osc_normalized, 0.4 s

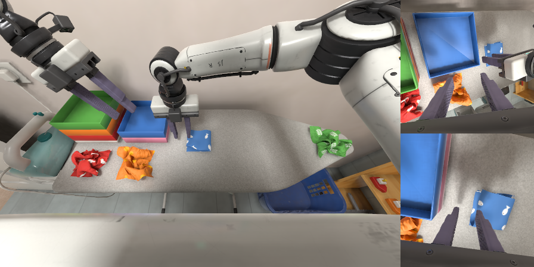R 428 68 932, 0 -1 -100, 4 -100 1, 36. L 420 228 1063, -1 -42 -91, 0 -91 42, 59. Base. Head 0 55. Camera 142 0 1344, 57 0 -82, 0 -100 0

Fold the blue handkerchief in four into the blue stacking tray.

[0.002, -0.007, 0.053, 0.015, -0.006, 0.000, 0.43, 0.000, 0.000, 0.000, 0.000, 0.000, 0.000, 0.08, 0.000, 0.000, 0.000, 0.000, 0.000]
